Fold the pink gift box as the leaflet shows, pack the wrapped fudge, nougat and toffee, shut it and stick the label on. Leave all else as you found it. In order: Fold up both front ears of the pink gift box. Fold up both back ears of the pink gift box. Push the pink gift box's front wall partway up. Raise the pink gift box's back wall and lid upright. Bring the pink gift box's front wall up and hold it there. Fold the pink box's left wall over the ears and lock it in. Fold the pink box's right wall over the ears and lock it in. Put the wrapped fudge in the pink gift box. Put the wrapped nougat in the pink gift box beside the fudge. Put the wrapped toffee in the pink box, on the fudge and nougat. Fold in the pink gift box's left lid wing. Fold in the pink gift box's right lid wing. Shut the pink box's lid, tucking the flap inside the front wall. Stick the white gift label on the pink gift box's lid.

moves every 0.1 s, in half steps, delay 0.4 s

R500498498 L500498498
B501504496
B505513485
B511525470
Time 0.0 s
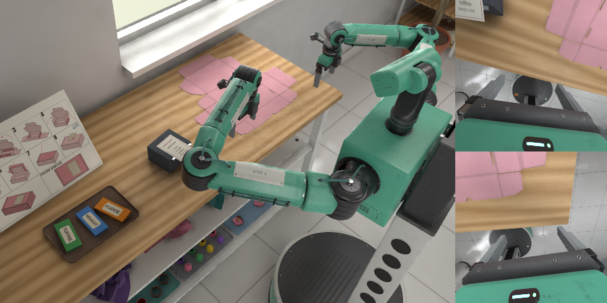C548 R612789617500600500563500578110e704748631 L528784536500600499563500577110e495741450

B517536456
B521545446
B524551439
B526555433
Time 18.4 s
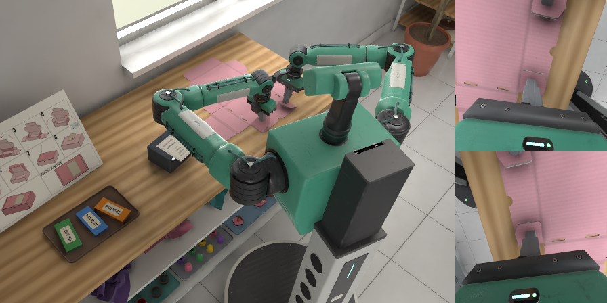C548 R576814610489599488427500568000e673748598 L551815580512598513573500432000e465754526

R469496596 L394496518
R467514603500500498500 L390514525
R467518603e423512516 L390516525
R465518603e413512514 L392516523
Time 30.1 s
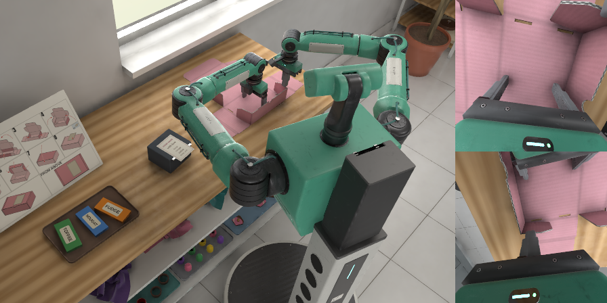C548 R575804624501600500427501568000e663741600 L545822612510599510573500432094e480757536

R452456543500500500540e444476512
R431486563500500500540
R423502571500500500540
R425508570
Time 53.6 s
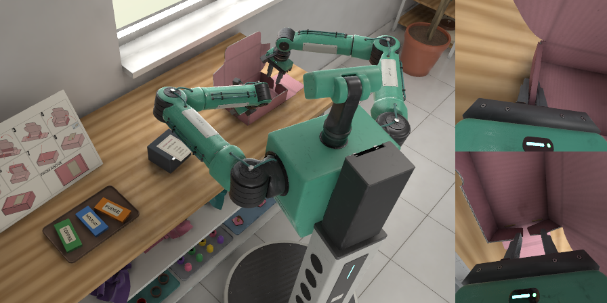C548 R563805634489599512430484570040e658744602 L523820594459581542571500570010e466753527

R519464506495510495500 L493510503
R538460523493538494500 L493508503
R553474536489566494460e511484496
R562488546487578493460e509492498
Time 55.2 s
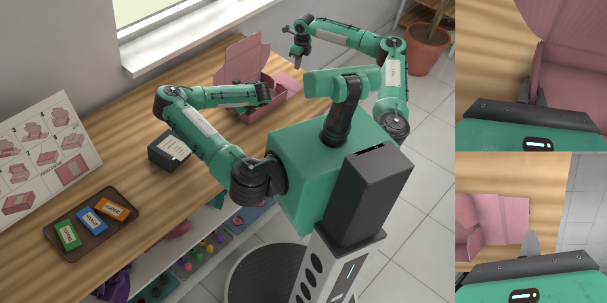C548 R592808658501600499562500579000e664744600 L523820594459581542571499570009e466751527

hold
R498500498
R498514500
R498528500500502500500
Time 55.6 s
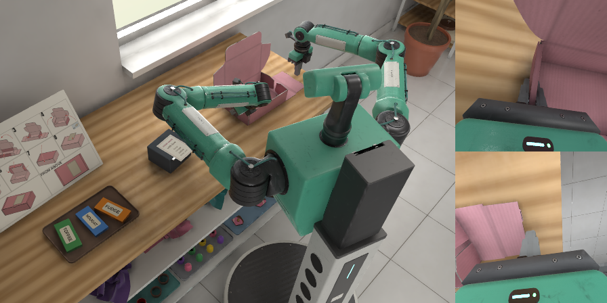C548 R593816659500600500571500570000e664747601 L523820594459581542571499570009e466751527

R498526500
R498516498
hold
hold
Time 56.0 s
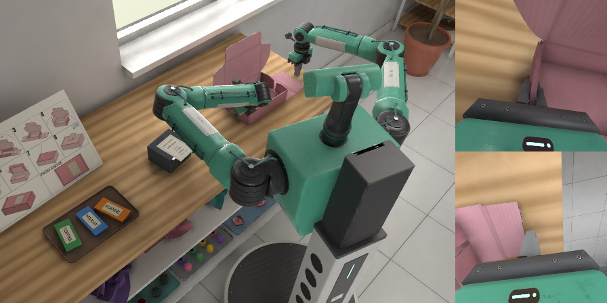C548 R593818659500600500571500570000e664748601 L523820594459581542571499570009e466751527

hold
hold
R500504498
R500508498
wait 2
R497504495
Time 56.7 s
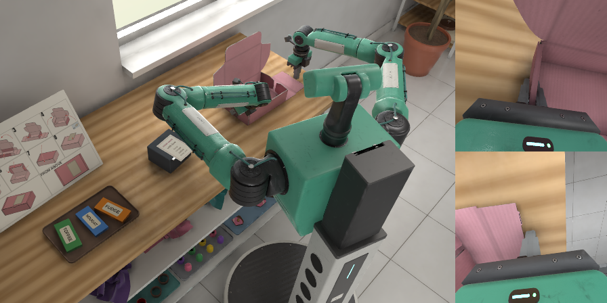C548 R592821659500600500572500569000e664750601 L523820594459581542571499570009e466751527

R495500493
R490500490
R487500487
R488500489
hold
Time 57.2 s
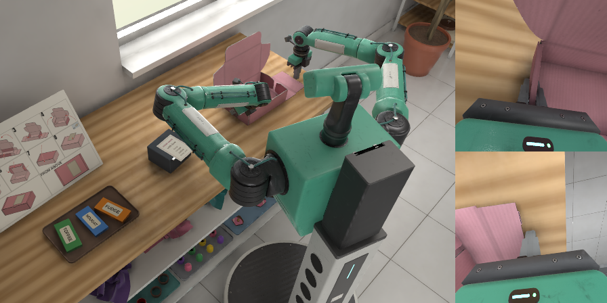C548 R592821659500600500572500569000e664750601 L523820594459581542571499570009e466751527

R493500492
hold
hold
R492496492
R492492492
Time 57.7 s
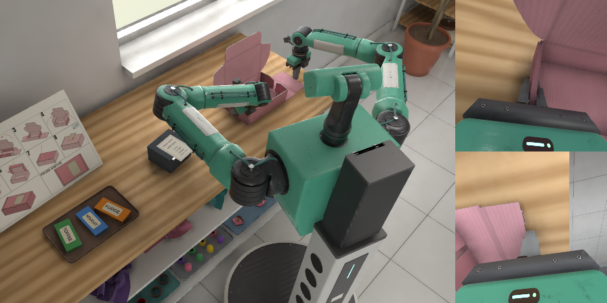C548 R591821658501600500572500569000e664750601 L523820594459581542571500570009e466751527

R490484490498498502500
R490476490495498505500
R488474489489500512500
R486474489482500518500e500504500
R487476487476500523500e500506500
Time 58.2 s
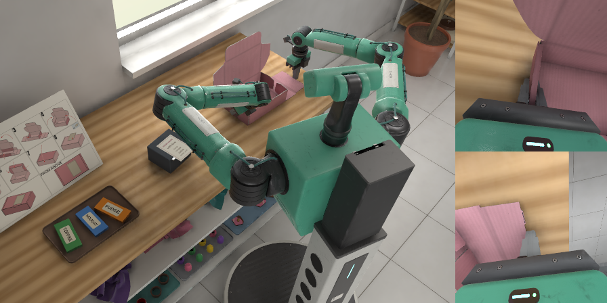C548 R591820657501600500572499569000e663749601 L523820594459581542571500570009e466751527

R487478487476500525500
R488486489484500517500
hold
hold
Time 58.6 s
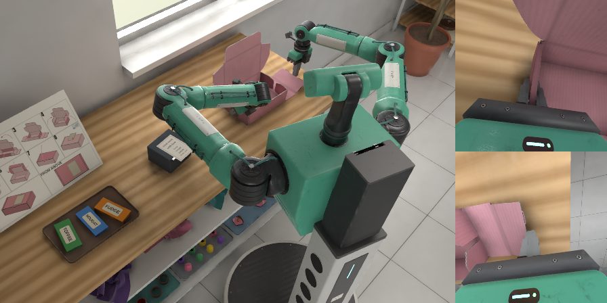C548 R590815656492599491572512569000e665749601 L522820594459581542571500570009e466751527

hold
R487492487486500515500
R478484479476500525500
R475486476474500525500
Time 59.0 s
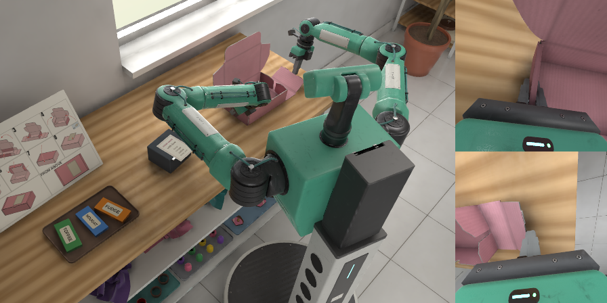C548 R589812656483597483570525567000e665750600 L522820594459581542571500570009e466751527

R475490476481500520500
R475496476489500514500
R475502474494500507500
R477508476
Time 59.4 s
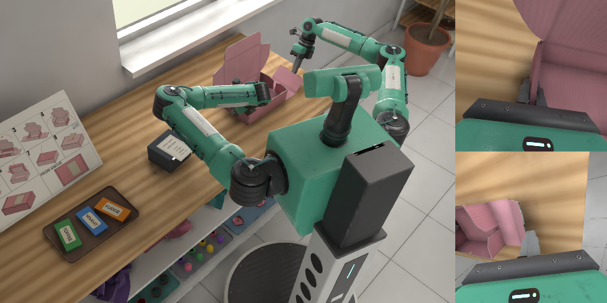C548 R587810653472592472566539564000e666752600 L522820594459581542571500570009e466751527

R483514484
R487534487e492510500
R490546490500500498500
R493526492503500497500
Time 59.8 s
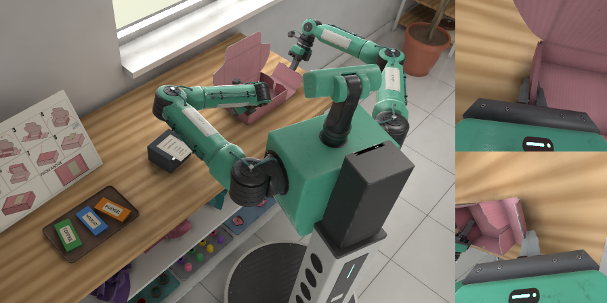C548 R583810649465587466563549560000e666756600 L522820594459581542571500570009e466751527

R492494490505500497500
R487464487508500500500
R479452483516500501500
R471450481527500506500
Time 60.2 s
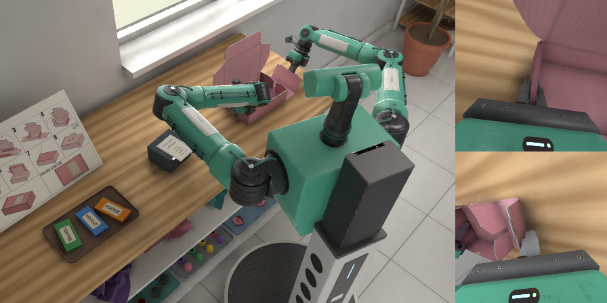C548 R580817647466588466563548561000e665757600 L522820594459581542571500570009e466751527

R464454480534502512500
R459458481540502515500e533474489
R459462483542504515500
R457470482543506518500
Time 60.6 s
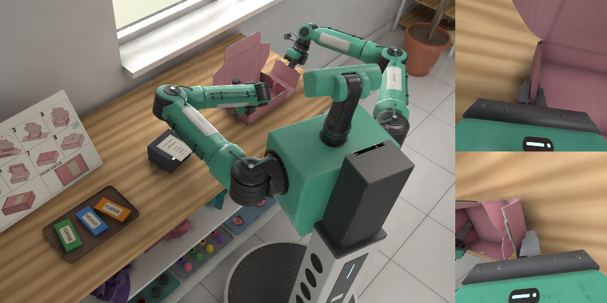C548 R577810645465590475563542565000e668754600 L522820594459581542571500570009e466751527

R459478483543506520500
R465488484538504523500
R472496488530504523540
R483500492517502514540
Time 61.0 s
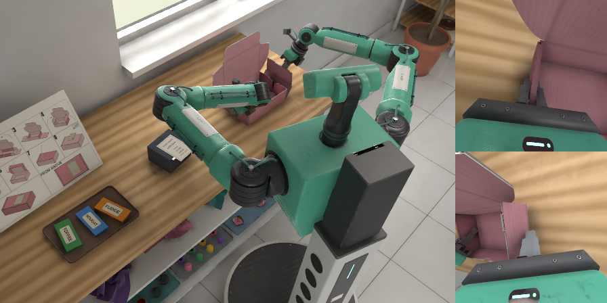C548 R569801640456590503562528574000e676749597 L522820593459581542571500570009e466751527

R493502496507500506540
R498500500500500500540
R498500498498500500528
hold
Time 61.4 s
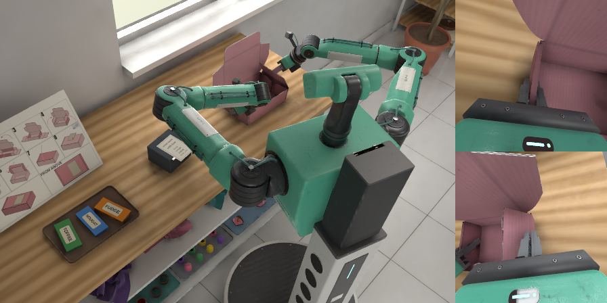C548 R562799637443578527561518577014e682749595 L522820594459581542571500570009e466751527

R498504498498496502500
R495516493485484511500
R493526486472472525500
R489526483466464533500
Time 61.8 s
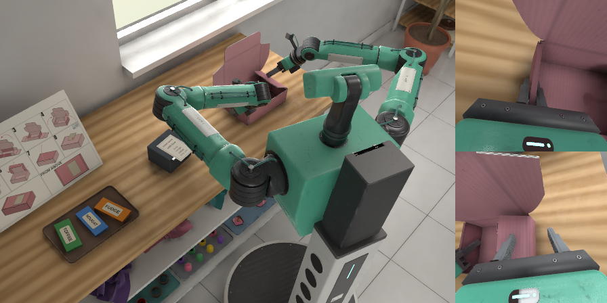C548 R562798638442577528561518578069e682750594 L522820594459581542571500570009e466751527

R486520481466462533484
R483516482476472525500
R485516486492488510483
R490522490511512488500
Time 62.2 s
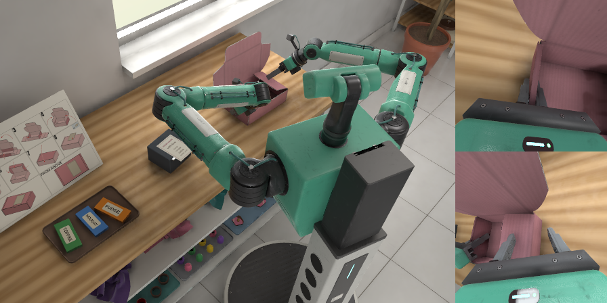C548 R561802636430571509546535582070e684755594 L522820594460581542572500569009e466751527

R495528493527530469497e492434510
R497526495535538463500e480408516
R499522496535538461500e463424519
R502520498535536463497e455456519
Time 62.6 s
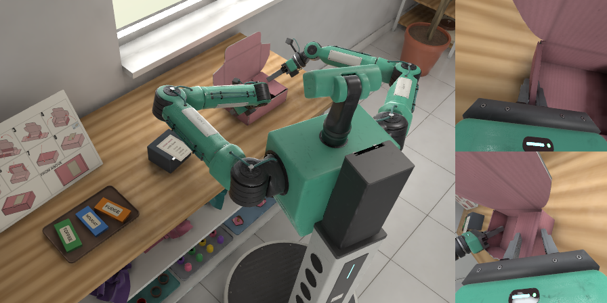C548 R558805634421561490528550582042e682766593 L522820594460581542572500570009e466751527

R505524505529532470500e451480518
R508526510522524476493e458494515
R512522511511514486494e474502509
R510516510505506495489
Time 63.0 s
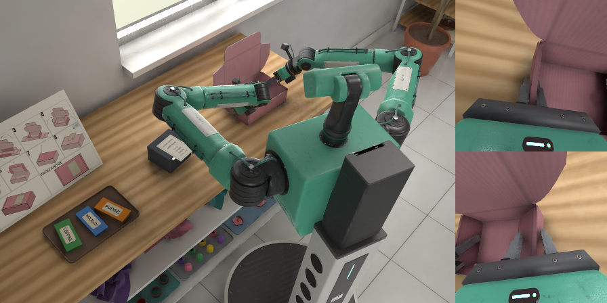C548 R558809633441577526559519578039e680751596 L522820594460581542572499570009e466751527

R510512508
R510504510500502498469
R510504510501502496500
R510504510
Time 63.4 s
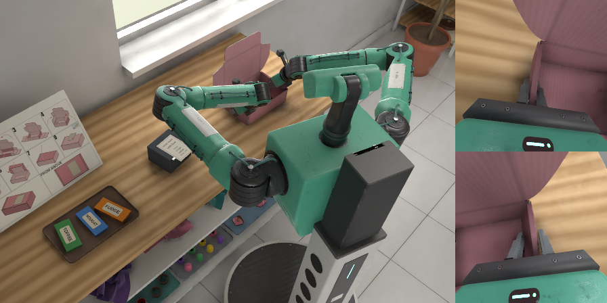C548 R559814634457579544572501570032e673748598 L522820594460581542572499570009e466751527

hold
hold
hold
hold
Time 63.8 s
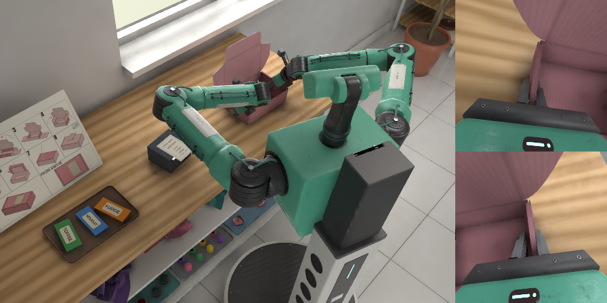C548 R559814634455579543571502570020e673748598 L522820594460581542572499570009e466751527

hold
hold
hold
hold
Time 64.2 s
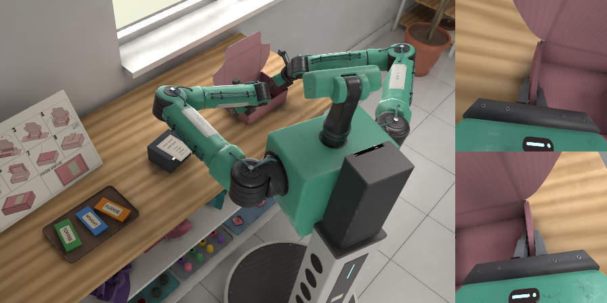C548 R560814635455579543571502570014e674748598 L522820594460581542572499570009e466751527

R500516500500500498497
R498524498
R498534498
R498538498498500498505
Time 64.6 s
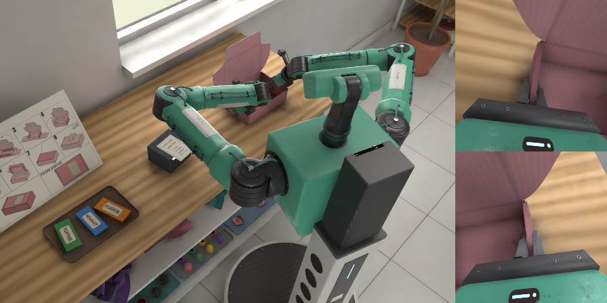C548 R560814635457579544572501570009e674748598 L522820594460581542572499570009e466751527

R498540498498500498505
R498532500
R498534500
R498534500
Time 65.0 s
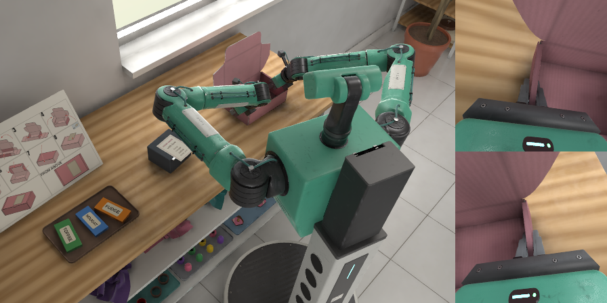C548 R560815635457578545572500570010e673749598 L522820594460581542572500570009e466751527

R498534500
hold
hold
R496520501503500503490 L493508505
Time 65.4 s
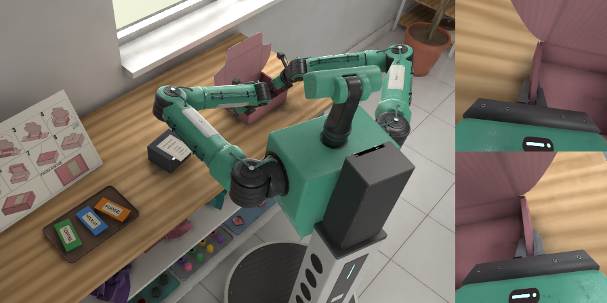C548 R560817635458580543572500569010e672750598 L522820594460581542572500570009e466751527

R496512501503500503521 L490510508507500506521
R496508501
hold
hold
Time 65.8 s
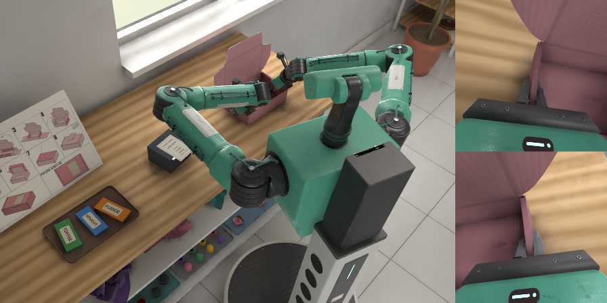C548 R561817635458580543572500570009e672750598 L522820594460581542572500570009e466751527

R498506500 L491508504
R501490496502500500500 L494484499
R506466493e509476496 L500452492502500502500
R513432488502500500500 L512410482500500500500
